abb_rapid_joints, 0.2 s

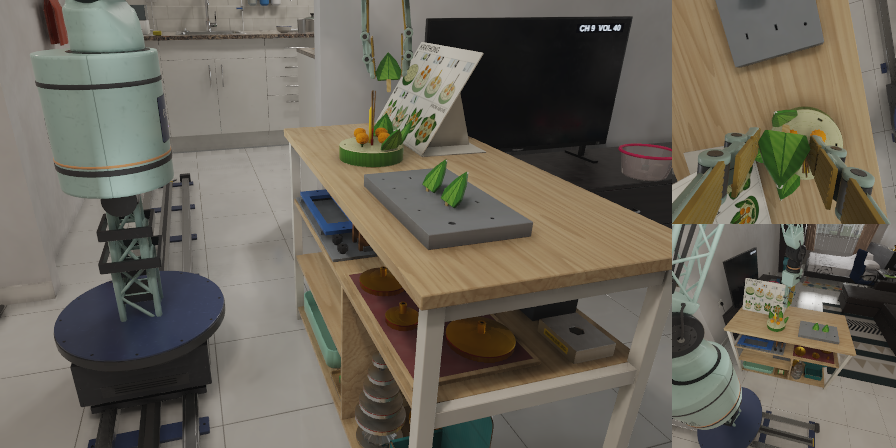R joints 26 34 117 12 26 -104, 669 -279 987, 11 4 -99, -92 38 -9, 60. Torso joints 165. Camera 218 -1436 1119, 25 88 -40, 96 -27 0
MoveAbsJ [26.0,33.6,116.6,11.8,25.6,-104.1], vmax, fine, tool0;
g_MoveTo 59.7;
Set_torso [164.6];

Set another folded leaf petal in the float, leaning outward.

MoveAbsJ [23.4,31.8,119.2,14.2,25.5,-113.2], vmax, fine, tool0;
g_MoveTo 50.0;
